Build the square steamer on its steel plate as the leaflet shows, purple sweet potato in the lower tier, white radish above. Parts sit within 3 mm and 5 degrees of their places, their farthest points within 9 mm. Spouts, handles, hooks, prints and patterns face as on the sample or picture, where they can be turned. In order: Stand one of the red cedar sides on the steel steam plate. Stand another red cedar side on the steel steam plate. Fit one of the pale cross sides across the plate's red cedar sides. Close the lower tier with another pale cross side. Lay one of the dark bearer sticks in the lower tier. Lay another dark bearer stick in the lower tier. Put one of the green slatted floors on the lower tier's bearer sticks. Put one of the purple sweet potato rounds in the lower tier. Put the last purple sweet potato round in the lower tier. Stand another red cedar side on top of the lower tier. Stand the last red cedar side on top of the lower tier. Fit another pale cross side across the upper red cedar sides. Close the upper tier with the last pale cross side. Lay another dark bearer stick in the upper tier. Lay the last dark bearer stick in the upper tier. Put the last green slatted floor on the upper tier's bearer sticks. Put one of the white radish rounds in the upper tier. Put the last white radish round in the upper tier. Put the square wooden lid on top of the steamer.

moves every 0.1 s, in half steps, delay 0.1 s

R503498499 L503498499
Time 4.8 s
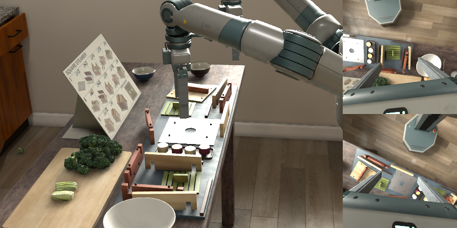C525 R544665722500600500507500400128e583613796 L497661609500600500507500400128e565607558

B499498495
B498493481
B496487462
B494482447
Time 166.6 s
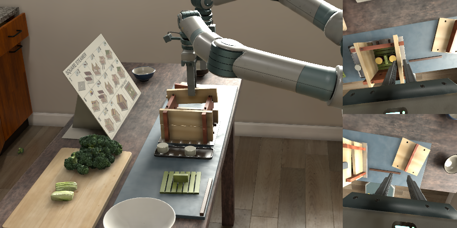C525 R522698777500600500521500598050e598630817 L508699725500600500521500598023e533637643

L497462501500456500500
L500482500500414500500e507482514
L501494498500384500500e507482507
L502498497500372500540
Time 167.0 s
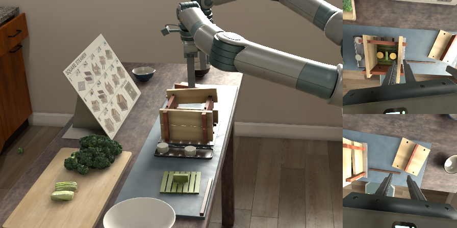C525 R522698777500600500521500598050e597630817 L507695725500600500482500598023e535633644

L502500497500370500540e506486506
L502500497500368500540
L501498498500370500540
L502498497500376500540e507486507
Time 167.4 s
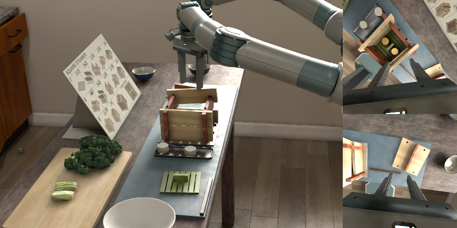C525 R522698777500600500521500598050e597630817 L507695725500600500417500556100e536630644

L502498497500414500525
L502500497500454500500
L504508498
L504518498
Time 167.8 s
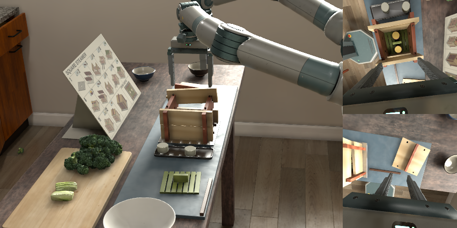C525 R522698777500600500521500598050e597630817 L507695725500600500402500521125e536629644

L504526498
L502528497
L502538497
L499546497
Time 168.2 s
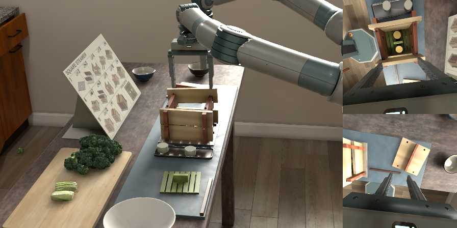C525 R522697777500600500521500598050e597630817 L508697725503600500402503520124e536631645

L498554499
L497560498
L499560497
L497560498
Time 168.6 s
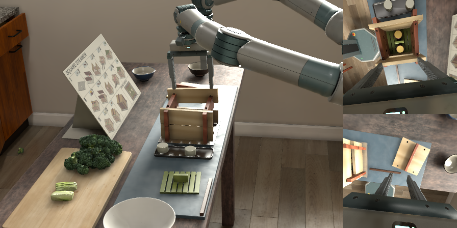C525 R522697777500600500521500598050e597630817 L508697725506600499402506520124e535632646

hold
hold
hold
L491556499504502519500
L488552499504502522500
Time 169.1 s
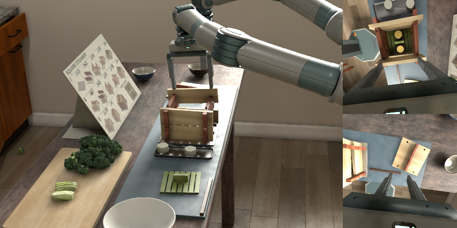C525 R522698777500600500521500598050e597630817 L508697725507600499402507520124e535633647

L491552499504502519500
L498552496503502514500e492510480
L503554495500502510500e493510481
L508552496502502508500
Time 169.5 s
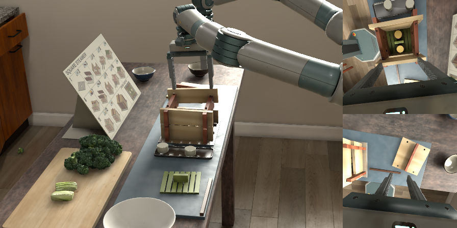C525 R522697777500600500521500598050e597630817 L508697725507600499402507521124e536632647

L503552495501502513500
L498552496503502517500
L497554498
L495556497
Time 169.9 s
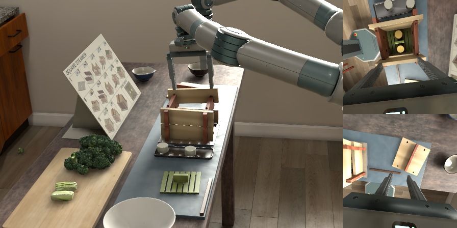C525 R522697777500600500521500598050e597630817 L509697725507600499402507521124e536632646

hold
hold
L497542498
L495530497
